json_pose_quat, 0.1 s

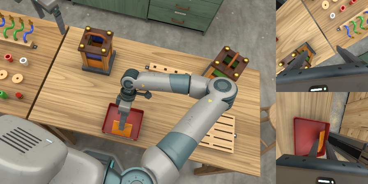R 330 -140 63, -50 0 -86, -86 1 50, 28. L 666 278 250, 0 0 -100, 43 90 0, 128. Base. Camera 74 -196 1053, 41 2 -91, 22 -97 8
{"right": {"position": [0.330, -0.140, 0.063], "rotation": [0.184, 0.680, -0.686, -0.184], "gripper": 0.028}, "left": {"position": [0.666, 0.278, 0.250], "rotation": [0.001, 0.223, 0.975, 0.001], "gripper": 0.128}, "base": [0.000, 0.000, 0.000]}

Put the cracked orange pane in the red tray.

{"right": {"position": [0.339, -0.140, 0.047]}}
